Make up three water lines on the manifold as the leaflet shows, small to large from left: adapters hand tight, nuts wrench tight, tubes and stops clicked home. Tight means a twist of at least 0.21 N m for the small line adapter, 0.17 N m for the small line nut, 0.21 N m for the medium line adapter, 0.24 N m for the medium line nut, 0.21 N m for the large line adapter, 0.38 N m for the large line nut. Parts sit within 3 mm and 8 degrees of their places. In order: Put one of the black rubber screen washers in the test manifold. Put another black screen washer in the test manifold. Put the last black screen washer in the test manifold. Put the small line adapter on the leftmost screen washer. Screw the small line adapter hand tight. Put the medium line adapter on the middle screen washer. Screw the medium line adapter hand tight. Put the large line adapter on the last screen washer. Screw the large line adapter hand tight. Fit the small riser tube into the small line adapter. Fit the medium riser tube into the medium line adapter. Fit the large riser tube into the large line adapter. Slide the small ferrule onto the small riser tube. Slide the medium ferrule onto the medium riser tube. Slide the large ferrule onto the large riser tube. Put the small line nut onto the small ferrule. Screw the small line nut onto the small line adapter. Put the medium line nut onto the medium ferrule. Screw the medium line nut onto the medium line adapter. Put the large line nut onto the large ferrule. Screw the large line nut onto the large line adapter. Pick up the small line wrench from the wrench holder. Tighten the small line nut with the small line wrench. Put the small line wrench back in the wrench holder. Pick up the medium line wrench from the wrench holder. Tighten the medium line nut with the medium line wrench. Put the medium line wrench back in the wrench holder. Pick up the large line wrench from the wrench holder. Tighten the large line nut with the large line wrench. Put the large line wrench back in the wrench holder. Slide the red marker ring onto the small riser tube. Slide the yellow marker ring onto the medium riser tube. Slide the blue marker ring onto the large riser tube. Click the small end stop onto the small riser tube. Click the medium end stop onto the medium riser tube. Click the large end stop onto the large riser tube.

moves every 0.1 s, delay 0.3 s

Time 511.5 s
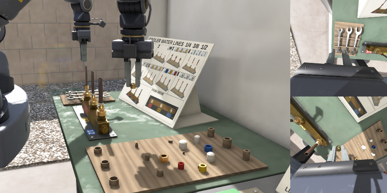C515 R490551469500600499599500486015e474456401 L433550580500600500536500407024e391447531

R473490524500481500500
R473490524500481500500
R472489524501481500500
R472490523501481500500
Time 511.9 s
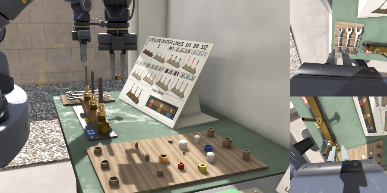C515 R478547479500600500599500514015e472457408 L433550580500600500536500407024e391447530

R472490524500481500500e496507521
R473490523500482500500e496509522
R478492519500485500500
R484493514501489500500
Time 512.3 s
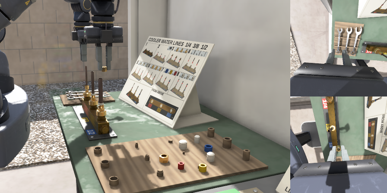C515 R467543490500600500591500542015e470457416 L433550580500600500536500407024e391447530

R491496507501494500500
hold
hold
hold
